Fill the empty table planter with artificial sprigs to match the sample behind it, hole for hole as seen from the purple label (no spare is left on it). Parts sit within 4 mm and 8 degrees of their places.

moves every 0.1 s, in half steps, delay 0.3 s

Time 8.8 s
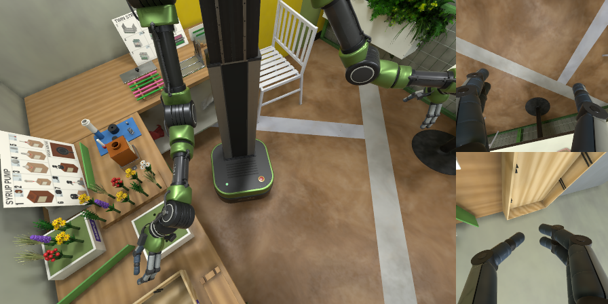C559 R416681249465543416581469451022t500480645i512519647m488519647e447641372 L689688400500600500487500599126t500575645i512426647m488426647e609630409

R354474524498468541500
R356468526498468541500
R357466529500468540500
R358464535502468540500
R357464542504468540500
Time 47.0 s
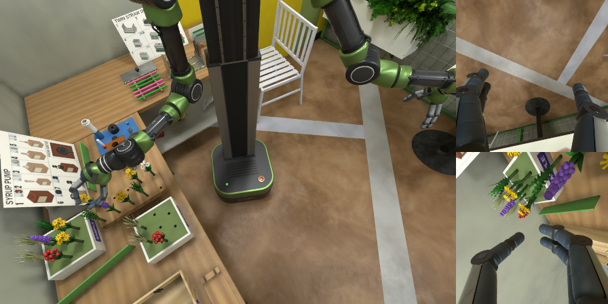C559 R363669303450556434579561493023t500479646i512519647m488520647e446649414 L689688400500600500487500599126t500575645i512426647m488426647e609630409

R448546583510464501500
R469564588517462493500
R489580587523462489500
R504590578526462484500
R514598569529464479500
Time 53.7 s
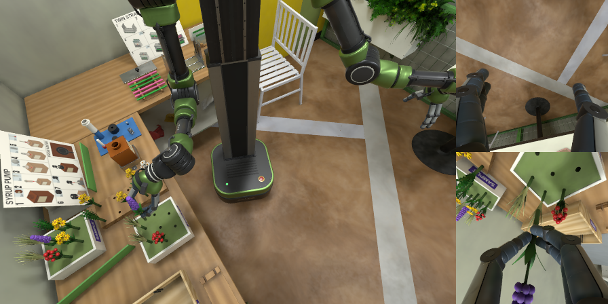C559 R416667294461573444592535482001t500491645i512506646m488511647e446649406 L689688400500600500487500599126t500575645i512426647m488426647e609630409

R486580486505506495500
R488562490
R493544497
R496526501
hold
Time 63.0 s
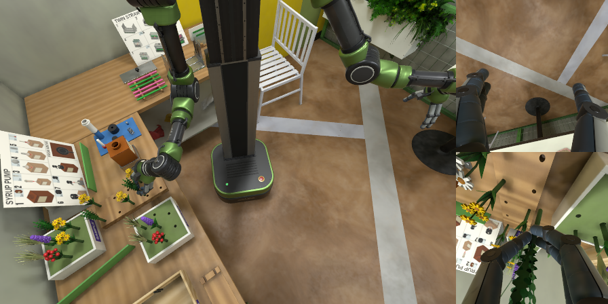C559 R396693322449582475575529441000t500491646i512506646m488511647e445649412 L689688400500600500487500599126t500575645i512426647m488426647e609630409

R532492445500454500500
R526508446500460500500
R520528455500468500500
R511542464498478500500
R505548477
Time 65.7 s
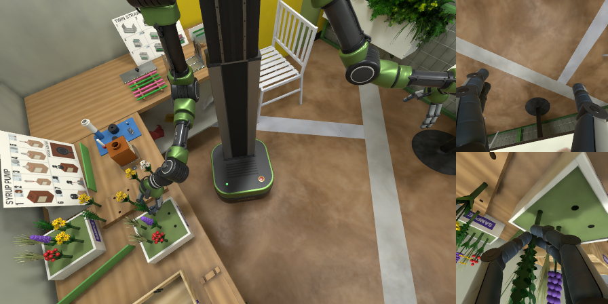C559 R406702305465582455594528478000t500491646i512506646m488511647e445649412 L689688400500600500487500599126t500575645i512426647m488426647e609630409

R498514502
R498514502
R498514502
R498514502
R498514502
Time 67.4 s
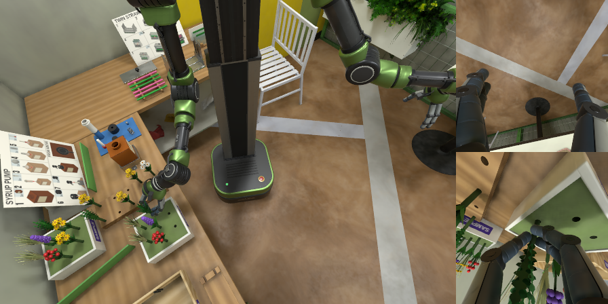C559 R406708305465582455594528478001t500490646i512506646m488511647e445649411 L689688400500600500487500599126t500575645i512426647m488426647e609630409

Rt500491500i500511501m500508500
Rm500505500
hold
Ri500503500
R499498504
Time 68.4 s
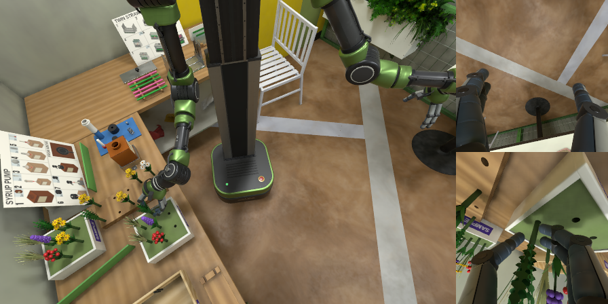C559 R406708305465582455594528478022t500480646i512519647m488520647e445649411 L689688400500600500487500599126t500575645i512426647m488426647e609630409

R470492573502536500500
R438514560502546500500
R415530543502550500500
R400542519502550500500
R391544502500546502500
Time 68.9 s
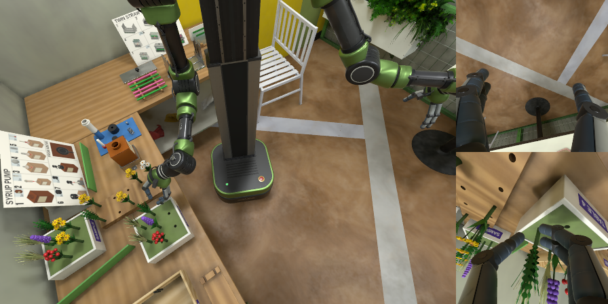C559 R409704318460582459591528469022t500480646i512519647m488519646e445649420 L689688400500600500487500599126t500575645i512426647m488426647e609630409

R394538496500536502500
R404530494500524500500
R422524493500512500500
R440520491
R456516488
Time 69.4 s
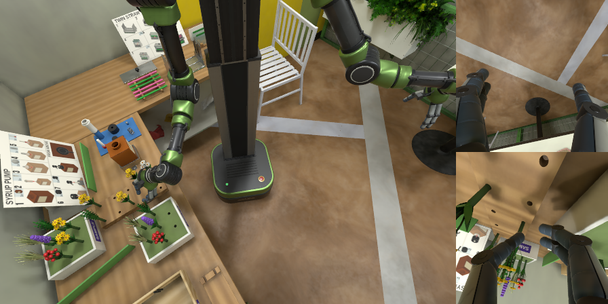C559 R392710322450582472578528444022t500480646i512519647m488519646e445649409 L689688400500600500487500599126t500575645i512426647m488426647e609630409

R466512489
R479508493
hold
hold
hold
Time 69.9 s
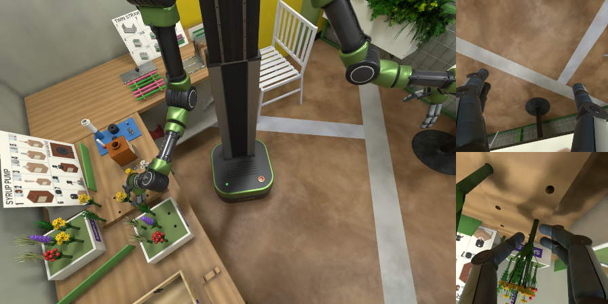C559 R378715320448582476573529438022t500480646i512519647m488519646e442649401 L689688400500600500487500599126t500575645i512426647m488426647e609630409

hold
Rt500505500i500495500m500496500
R496502503
Rt500505500i500495500m500496500
Rt500505500i500495500m500496500
Rt500505500i500495500m500496500
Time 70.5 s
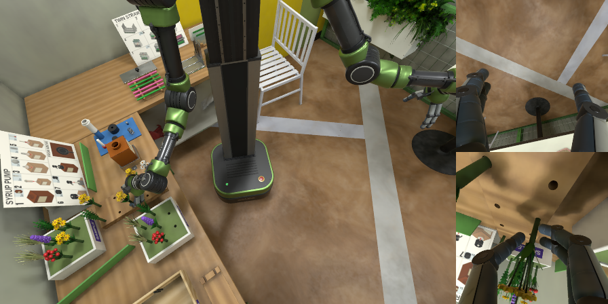C559 R376716319448582476573529438018t500482646i512517647m488518646e442649400 L689688400500600500487500599126t500575645i512426647m488426647e609630409

Rt500505500i500495500m500496500
Rt500505500i500494500m500496500
Rt500505500i500494500m500495500
Rt500501500i500499500m500499500
Rt500503498i500499499m500497499
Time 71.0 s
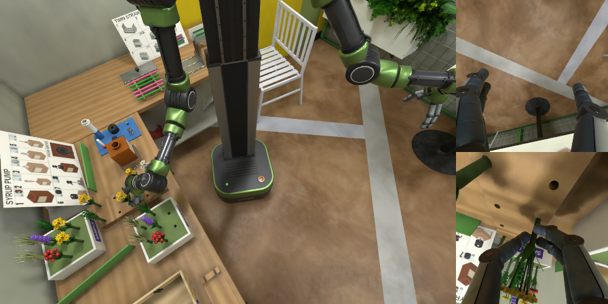C559 R376716319448582476573529438005t500489646i512510647m488512646e442649400 L689688400500600500487500599126t500575645i512426647m488426647e609630409

hold
R498498502t500505498i500497499m500495498
R498484502
R498466502
R498442500
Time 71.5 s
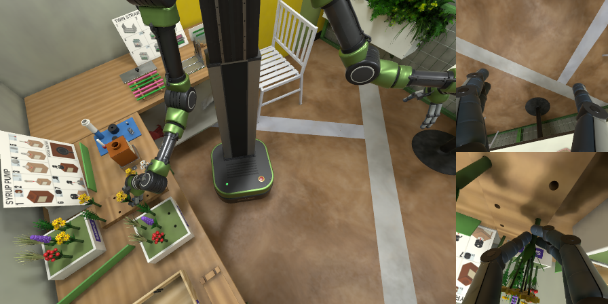C559 R376716319448582476573529438001t500491645i512506646m488512647e442649400 L689688400500600500487500599126t500575645i512426647m488426647e609630409

R502422502
R519406507500498500500
R543398516500494500500
R575406525500490502500
R599420530498488502500
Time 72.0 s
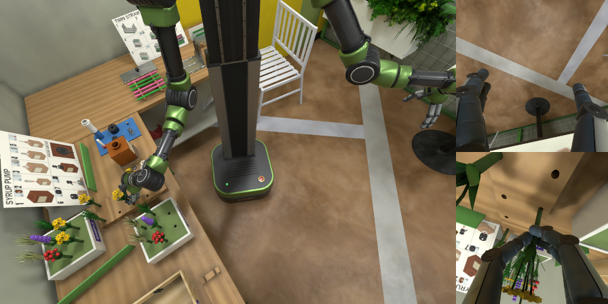C559 R377707319448582476573529438000t500492645i512504646m488512647e442649402 L689688400500600500487500599126t500575645i512426647m488426647e609630409

R617436523498486502500
R627448511498486500500
R630460491498484500500
R629468473500484500500
R624480449500484500500
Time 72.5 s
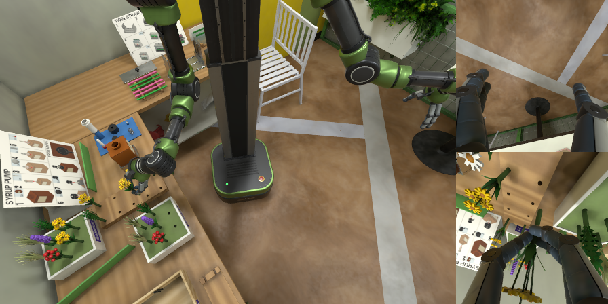C559 R394690323449581472577529443000t500492645i512504646m488512647e446649414 L689688400500600500487500599126t500575645i512426647m488426647e609630409

R617490430500484498500
R608500411500484498500
R596508401500486498500
R573520396500488498500
R548530400502490498500
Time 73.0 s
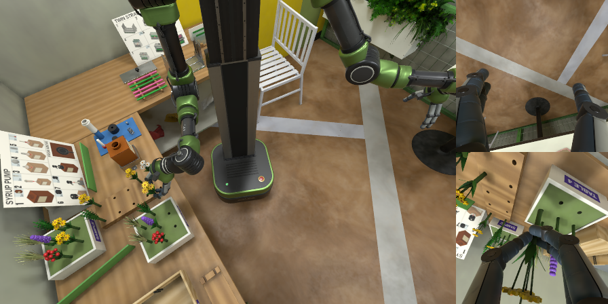C559 R419684315452581466583529452000t500492645i512504646m488512647e445649412 L689688400500600500487500599126t500575645i512426647m488426647e609630409

R520542418
R501548441
R493548467
R492542485t500502500m500494498
R495528497
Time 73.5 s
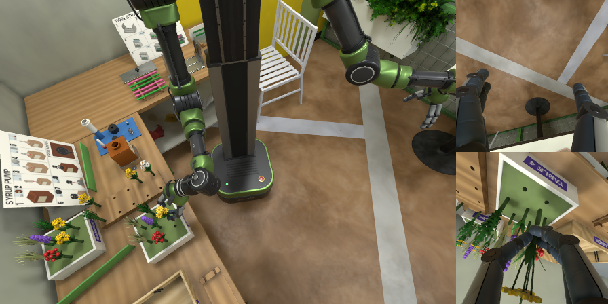C559 R431690296454581464586530458000t500492645i512504646m488512647e450648394 L689688400500600500487500599126t500575645i512426647m488426647e609630409

R496516501
R498506502500500498500
hold
hold
hold
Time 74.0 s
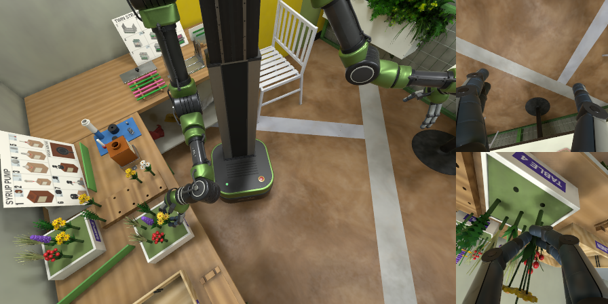C559 R431696293455582464586529458000t500491646i512504646m488512647e451647389 L689688400500600500487500599126t500575645i512426647m488426647e609630409

R496502503
R496504503
R497508505
R497510505
R497512505
R496514503
R498514502
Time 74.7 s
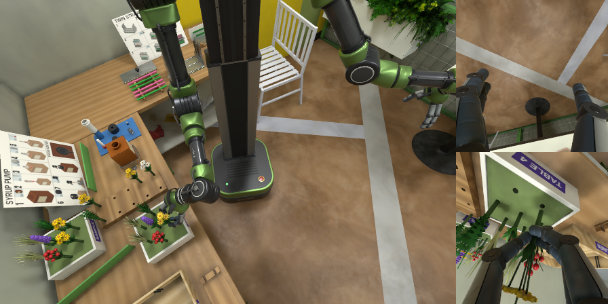C559 R430697293455582464586529458000t500491646i512504646m488512647e450647389 L689688400500600500487500599126t500575645i512426647m488426647e609630409

R498514502
R498514502
R498514500
R498514500
R498514500
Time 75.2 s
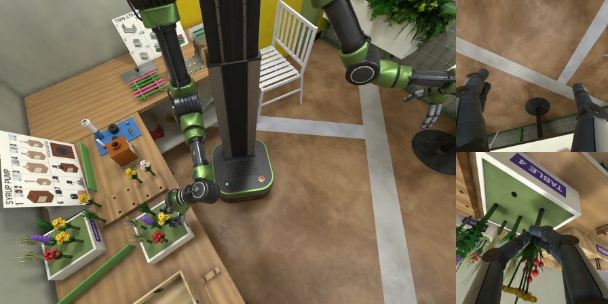C559 R430700293455582464586529458000t500491646i512504646m488512647e450647389 L689688400500600500487500599126t500575645i512426647m488426647e609630409

R498514500
R498514500
R498514502
R498514502
R498514502
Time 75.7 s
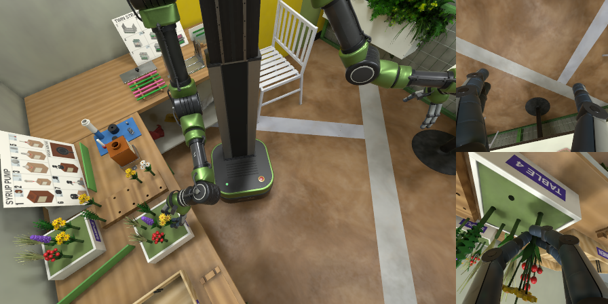C559 R430703293455582464586529458000t500491646i512504646m488512647e451646388 L689688400500600500487500599126t500575645i512426647m488426647e609630409

R498514502
R498514502
R498514500
R498512500
hold
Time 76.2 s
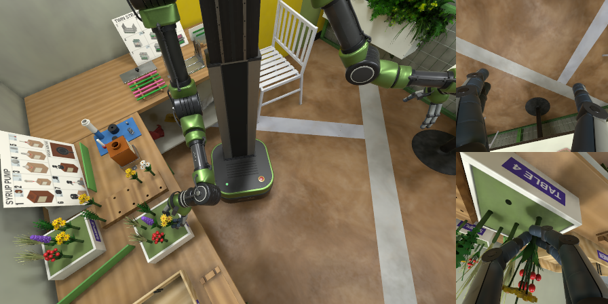C559 R430706293455582464586529458000t500491646i512504646m488512647e451646388 L689688400500600500487500599126t500575645i512426647m488426647e609630409

hold
Rt500504498
hold
hold
Rt500502499m500498499
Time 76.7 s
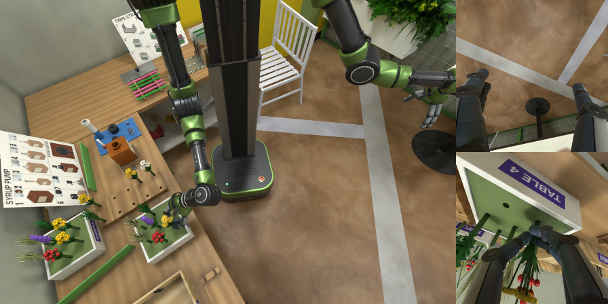C559 R431708293455582464586529458000t500491646i512504646m488511647e451646387 L689688400500600500487500599126t500575645i512426647m488426647e609630409

Rt500500501m500499500
Rt500498500i500502500m500502500
Rt500497500i500503500m500503500
Rt500496500i500505500m500504500
Rt500492500i500510501m500508500
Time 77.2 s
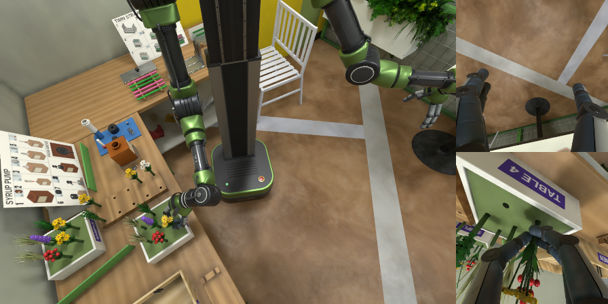C559 R431708293455582464586529458000t500491646i512504646m488512647e451646387 L689688400500600500487500599126t500575645i512426647m488426647e609630409

Rt500491500i500512501m500508500
R498498502t500493499i500510501m500504500
hold
Ri500503500m500499500
R505496507
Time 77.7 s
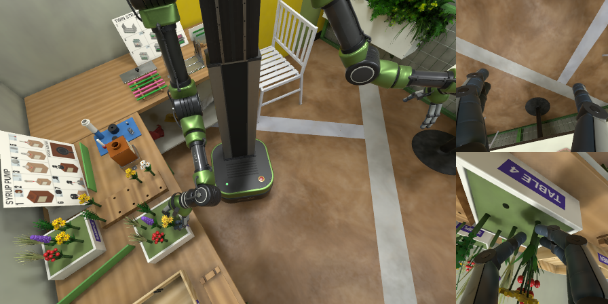C559 R430709293455582464586529458019t500481646i512515646m488520647e451646387 L689688400500600500487500599126t500575645i512426647m488426647e609630409

R515492516
R527484530
R533476548
R521468570502500500500
R489462589506500499500
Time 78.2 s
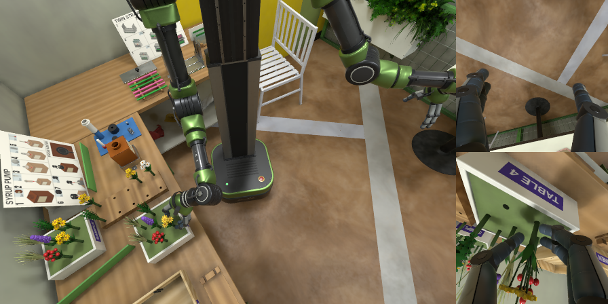C559 R431708293456582464586529458023t500479645i512519647m488520647e451646388 L689688400500600500487500599126t500575645i512426647m488426647e609630409

R452462598510500499500
R417462593510500499500
R395464582510500499500
R381466570508502499500
R373470559508502499500
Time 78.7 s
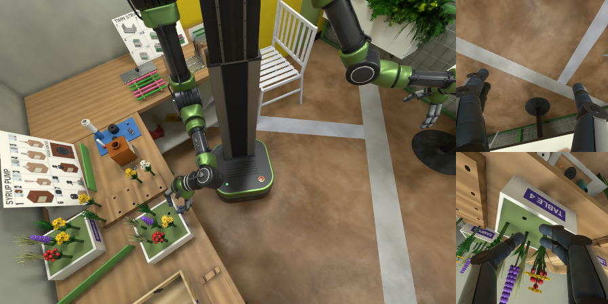C559 R432701309456583466587529460023t500479645i512519647m488520647e448649401 L689688400500600500487500599126t500575645i512426647m488426647e609630409

R368474550
R364478536504502501500
R360482525
R357488515502502502500
R356492509
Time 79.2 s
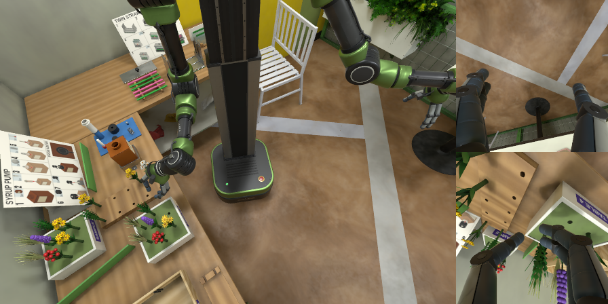C559 R410696321458586471587530461023t500479645i512519647m488520647e445649416 L689688400500600500487500599126t500575645i512426647m488426647e609630409

R356496509498500500500
R356502511496498501500
R355508516494496501500
R358516521492496503500
R362532525492496503500
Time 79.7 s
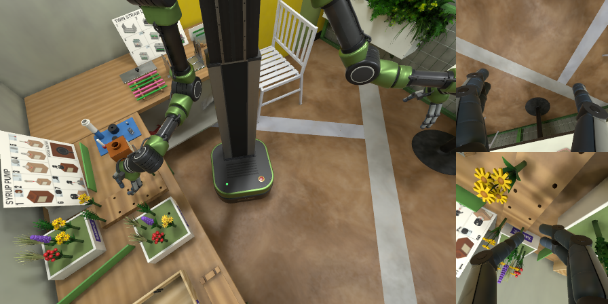C559 R380693324458586472587530461023t500479645i512519647m488520647e446649415 L689688400500600500487500599126t500575645i512426647m488426647e609630409

R372554525490496503500
R391574512490498503500
R413586489490500503500
R436584467490502503500
R452570452492504503500
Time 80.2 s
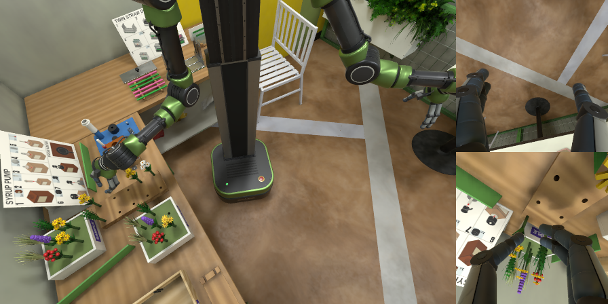C559 R355697328458585468588529462023t500479645i512519647m488520647e444649409 L689688400500600500487500599126t500575645i512426647m488426647e609630409

R461552453
R464534461
R470522472
R473514480
R480508487
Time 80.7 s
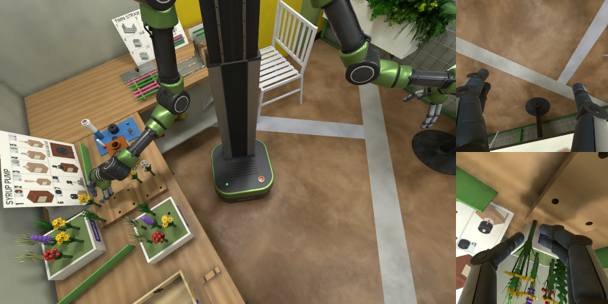C559 R341713321456582464587529459023t500479645i512519647m488520647e435648399 L689688400500600500487500599126t500575645i512426647m488426647e609630409

R487504492
hold
hold
hold
R498500502t500504500i500496500m500495500
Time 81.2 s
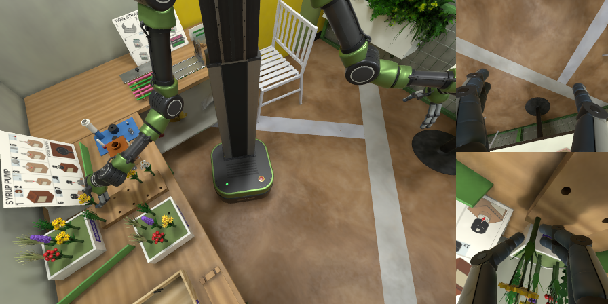C559 R336715318455582464586529459023t500479645i512519647m488520647e429646393 L689688400500600500487500599126t500575645i512426647m488426647e609630409

R498502502t500505500i500495500
Ri500495500m500494500
Rt500505500i500495500m500494500
Rt500505500i500495500m500494500
Rt500505500i500495500m500494500
Rt500505500i500495500m500494500
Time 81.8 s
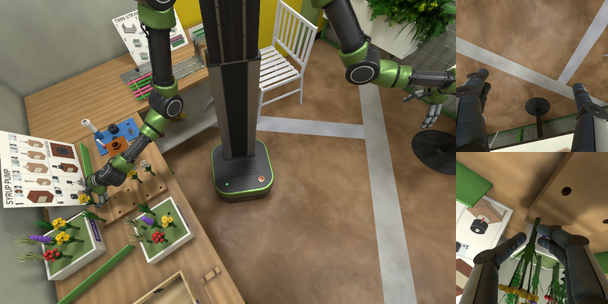C559 R336716318455582464586529459014t500483645i512515647m488515647e429646393 L689688400500600500487500599126t500575645i512426647m488426647e609630409

Rt500501500i500495500m500499500
Rt500499500i500495500m500499499
Rt500503499i500499499m500495498
Rt500505498i500499499
R498496502
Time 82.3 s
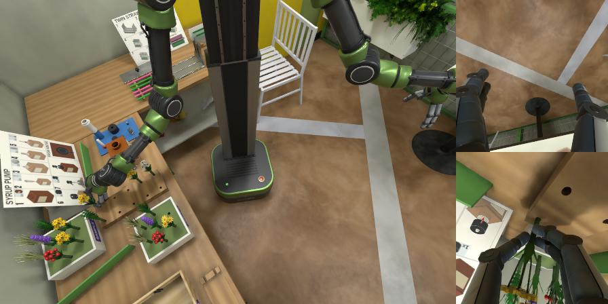C559 R336716318455582464586529459003t500488646i512508647m488510648e429646393 L689688400500600500487500599126t500575645i512426647m488426647e609630409

R498482502
R498464502m500495498
R500440502t500503499
R505420505
R526404510
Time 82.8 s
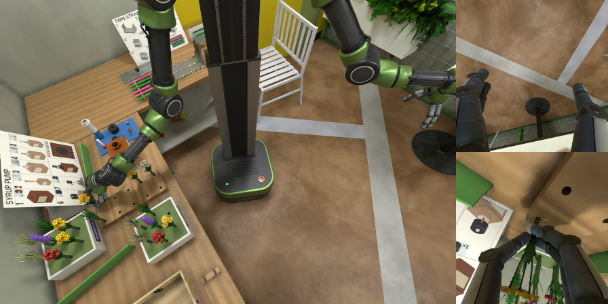C559 R336715318455582464586529459001t500489645i512506646m488510648e429646393 L689688400500600500487500599126t500575645i512426647m488426647e609630409

R553396514
R587404513
R611416510502498500500
R626430505
R632438501
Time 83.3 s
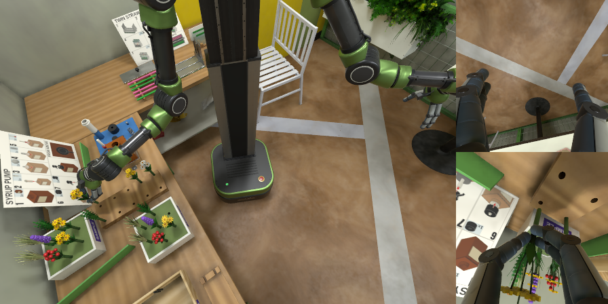C559 R340700319455582464586529459001t500489645i512506646m488509647e434648398 L689688400500600500487500599126t500575645i512426647m488426647e609630409

R635444498502498498500
R635448498
R637452500502496498500
R639456499
R640460501500494498500
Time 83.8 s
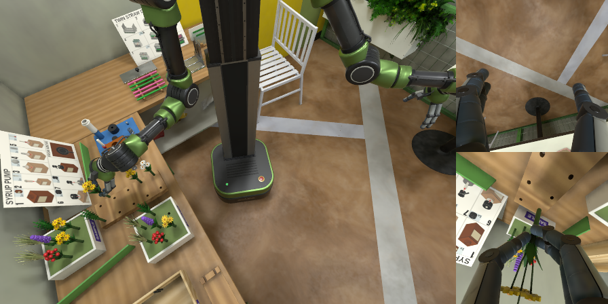C559 R364685319456582464587529460001t500489645i512506646m488509647e444649409 L689688400500600500487500599126t500575645i512426647m488426647e609630409

R642464501500494498500
R641476497500492498500
R640492491500490498500
R634518474498488498500
R621544458498488500500
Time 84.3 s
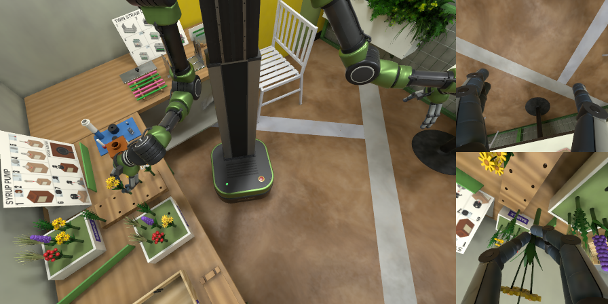C559 R392676319457582463588529462001t500489645i512506646m488509647e446649417 L689688400500600500487500599126t500575645i512426647m488426647e609630409

R593570446498490500500
R564584440498492500500
R531586449498494498500
R508578460
R497564478
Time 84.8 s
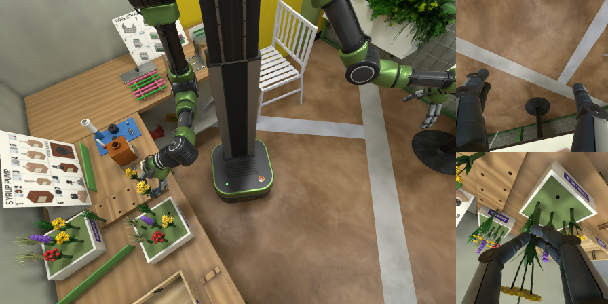C559 R418679314459582460590529468001t500489645i512506646m488509647e445649415 L689688400500600500487500599126t500575645i512426647m488426647e609630409

R495550491
R497532496
R498516500
hold
hold
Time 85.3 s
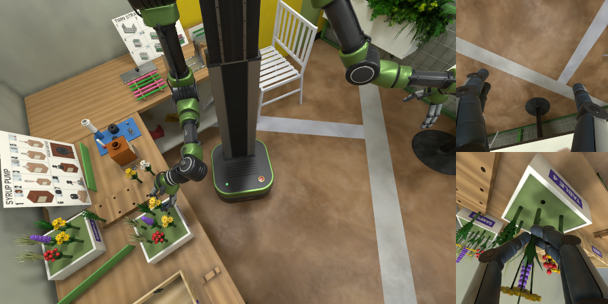C559 R422694306461582458591529470001t500489645i512506646m488509647e446649409 L689688400500600500487500599126t500575645i512426647m488426647e609630409

hold
R498502502
R498506502
R498510502498500498500
R498512500
R498512500
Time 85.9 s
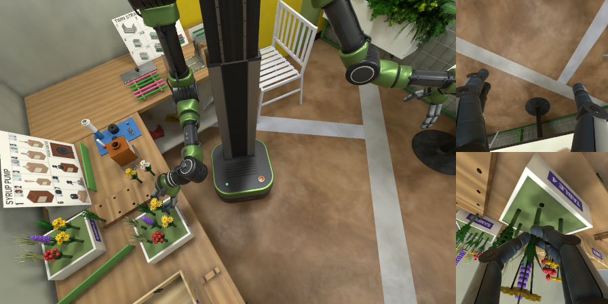C559 R422697305461582458591528470001t500489645i512506646m488509647e446649409 L689688400500600500487500599126t500575645i512426647m488426647e609630409

R498512500
R498514502500500498500
R498514502
R498514502
R498514502
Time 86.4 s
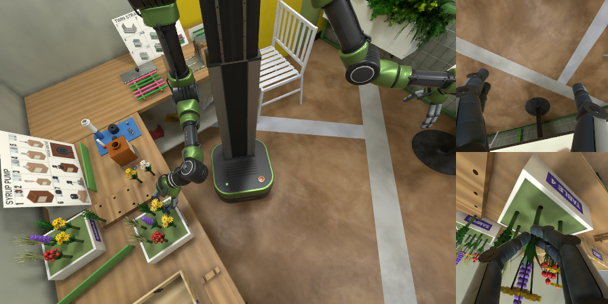C559 R422699305461582457591528470001t500489645i512506646m488509647e446649409 L689688400500600500487500599126t500575645i512426647m488426647e609630409

R498514502
R498516502
R496514503
R496514503
R496514503
